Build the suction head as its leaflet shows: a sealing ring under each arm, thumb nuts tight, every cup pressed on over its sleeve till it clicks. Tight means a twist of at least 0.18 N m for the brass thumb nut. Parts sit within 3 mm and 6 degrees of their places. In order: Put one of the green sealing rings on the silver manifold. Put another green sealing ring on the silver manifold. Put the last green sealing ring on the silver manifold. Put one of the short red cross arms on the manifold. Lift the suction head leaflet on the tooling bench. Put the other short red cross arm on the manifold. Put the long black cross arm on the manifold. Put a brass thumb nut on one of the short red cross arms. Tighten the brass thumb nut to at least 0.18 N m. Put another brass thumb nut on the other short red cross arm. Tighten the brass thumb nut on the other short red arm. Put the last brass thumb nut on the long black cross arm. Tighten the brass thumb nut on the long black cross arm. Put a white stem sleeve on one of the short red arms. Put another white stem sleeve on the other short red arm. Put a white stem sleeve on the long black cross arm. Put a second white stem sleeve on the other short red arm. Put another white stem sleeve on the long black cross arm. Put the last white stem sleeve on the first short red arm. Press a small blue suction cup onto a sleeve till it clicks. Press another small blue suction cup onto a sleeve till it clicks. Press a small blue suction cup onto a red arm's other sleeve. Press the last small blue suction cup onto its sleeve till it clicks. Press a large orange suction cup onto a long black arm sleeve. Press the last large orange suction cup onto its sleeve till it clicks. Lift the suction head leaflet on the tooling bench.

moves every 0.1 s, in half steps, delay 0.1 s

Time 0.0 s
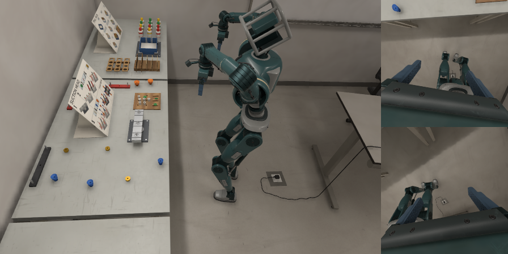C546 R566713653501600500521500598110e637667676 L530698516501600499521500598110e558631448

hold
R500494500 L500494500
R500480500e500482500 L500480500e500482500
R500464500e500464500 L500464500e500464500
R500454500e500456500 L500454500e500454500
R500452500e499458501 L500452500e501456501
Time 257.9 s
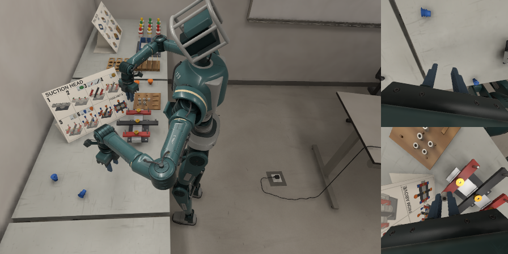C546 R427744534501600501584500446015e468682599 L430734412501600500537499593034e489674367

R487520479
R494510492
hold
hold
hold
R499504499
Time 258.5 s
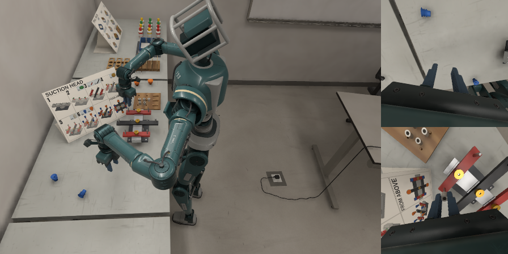C546 R425748530500600500584500445015e464684594 L430734413501600500537499593034e489674367

R499506499
R499508499
R499508499
R500510500
R500512500
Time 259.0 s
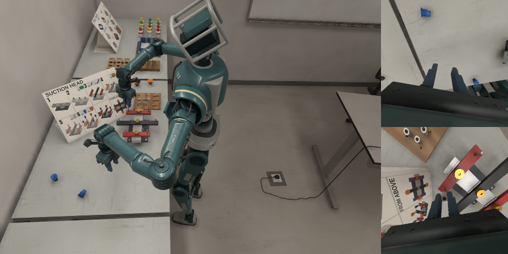C546 R425749529500600500584500445015e464685593 L430734413501600500537499593034e489674367

R500512500
R500510500
R500510500
R500512500
R500512500
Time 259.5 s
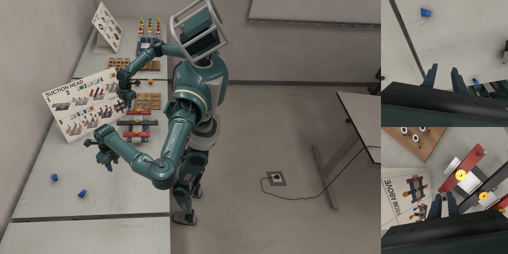C546 R425753530500600500584500445015e464686593 L430734413501600500537499593034e489674367

R500510500
R500510500
R500512500
R500512500
R500512500
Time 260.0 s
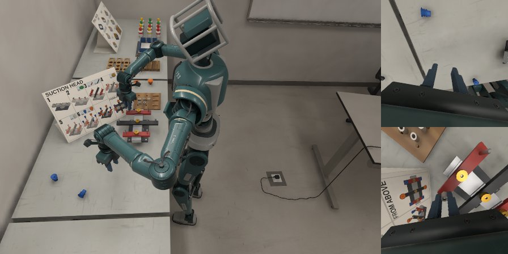C546 R425756530500600500584500445015e465688592 L430734413501600500537499593034e489674367

R500510500
R500510500
R500510500
R500510500
hold
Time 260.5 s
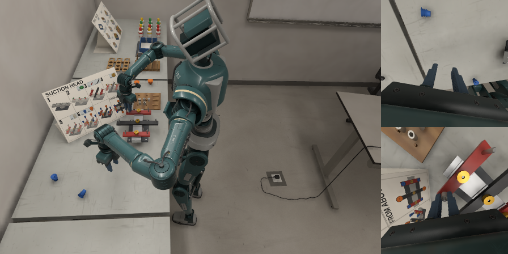C546 R425758529500600500584500445015e465689592 L430734413501600500537499593034e489674367

hold
R500502500500500500510
hold
hold
hold
R500496500
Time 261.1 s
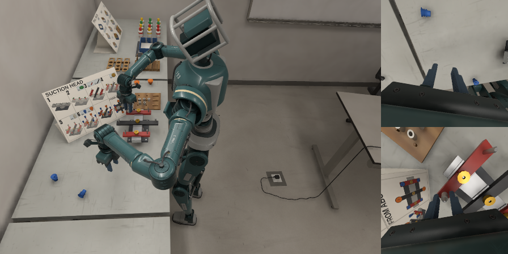C546 R425759529500600500584500445025e465690592 L430734413501600500537499593034e489674367

R500488500
R499478501
R500460503
R503446508500502500500
R513454533500510500500
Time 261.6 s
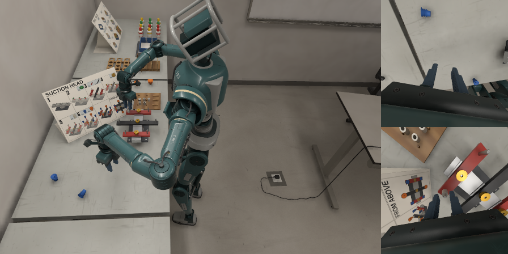C546 R425752530500600500584500445025e465687593 L430734413501600500537499593034e489674367

R522472559500518500500
R532494589500532500500
R538510606500542500500
R541522615499548499500
R541530615499550499500
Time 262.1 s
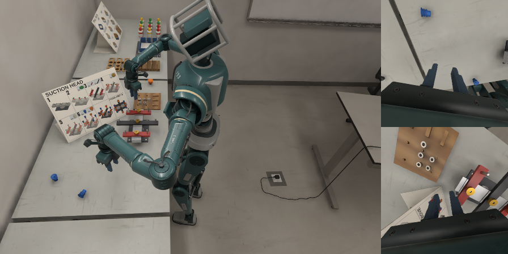C546 R432749551500600500566500425025e476684608 L430734413501600501537499593034e489674367

R538540606500548500500
R534548593501544499500
R524554567500530500500
R514554542500518500500
R507542521
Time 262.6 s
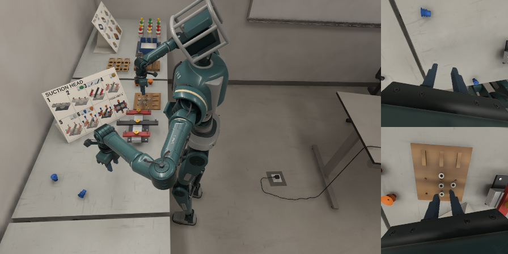C546 R441761574500600499535499406025e496687622 L430734413501600500537499593034e489674367

R501528507
R499514501
R500504500
R500500500
R500500500500502500500
hold
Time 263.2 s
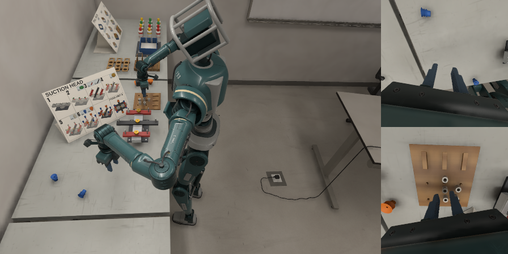C546 R442766576500600500533500406025e497689622 L430734413501600500537499593034e489674367

R500500500500500500500
hold
R501510499e496496499
R500520497
R499526499
R500530500
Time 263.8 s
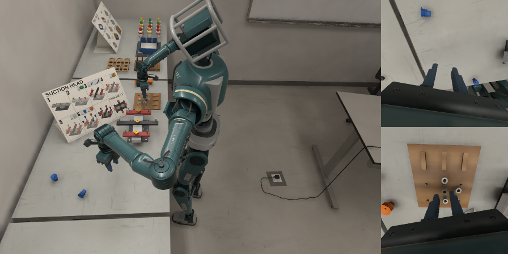C546 R442768576500600500532500405025e497689622 L430734413501600500537499593034e489673367

R500528500
R501522499
R500514500501498501500
R500510500501498501496
R500506500500500500500
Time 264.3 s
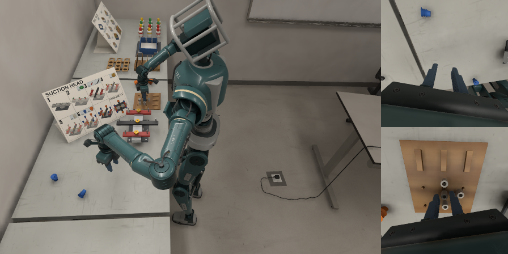C546 R442774576500600500533500406025e496692621 L430734413501600500537499593034e489674367

R500504500500500500496
R500502500500500500500
R500500500500500500496
hold
hold
R500490500
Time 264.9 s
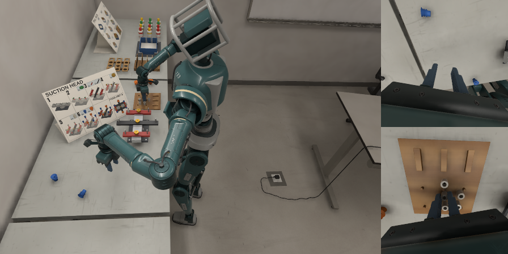C546 R442775576500600500533500406015e496692621 L430734413501600500537499593034e489674367

R500478500500500500496
R500458497
R500442489
R496428465
R493424439
